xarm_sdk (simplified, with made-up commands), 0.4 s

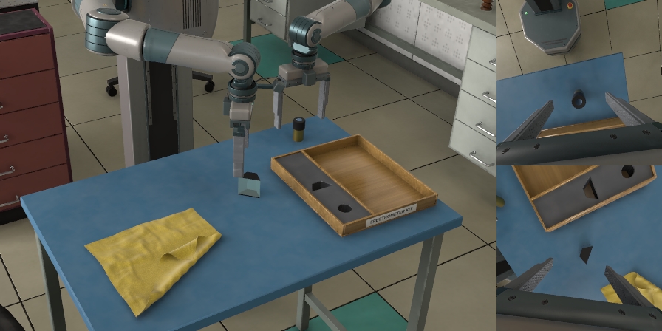R 722 -72 949, -1 0 -100, 86 -52 0, 128. L 560 189 918, 0 0 -100, 0 100 0, 128. Base. Camera 2090 -746 1893, -75 38 -54, 44 90 2
right.set_servo_cartesian([722.2, -72.0, 949.0, -179.8, 0.2, 59.0])
right.set_gripper_position(850)
left.set_servo_cartesian([560.1, 189.1, 918.3, -180.0, -0.1, -180.0])
left.set_gripper_position(850)
base.move(0.0, 0.0, 0.0)

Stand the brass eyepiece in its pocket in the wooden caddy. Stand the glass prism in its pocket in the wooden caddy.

right.set_servo_cartesian([745.4, -56.4, 909.9, -180.0, -0.2, 48.9])
left.set_servo_cartesian([559.8, 188.9, 905.1, -180.0, -0.1, -180.0])
